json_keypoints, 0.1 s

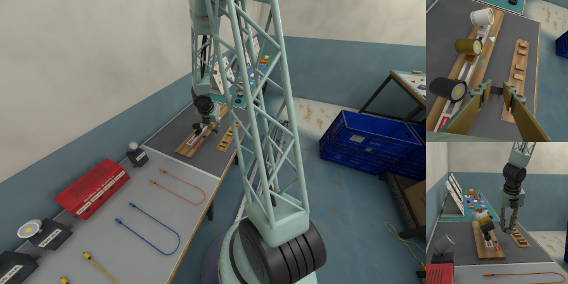R 682 -246 93, 21 -37 -90, -78 -62 8, 35. Base. Head -32 45. Camera 49 166 716, 60 -38 -70, -53 -85 0
{"arm": {"points": [657.0, -201.0, 202.0, 703.4, -228.9, 91.4, 660.5, -262.9, 95.6]}, "base": [0.0, 0.0, 0.000], "head": [-0.560, 0.782]}

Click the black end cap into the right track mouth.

{"arm": {"points": [689.3, -237.1, 205.3, 719.5, -283.4, 98.3, 703.4, -295.0, 100.7]}, "base": [0.1, -0.2, 0.000], "head": [-0.558, 0.782]}
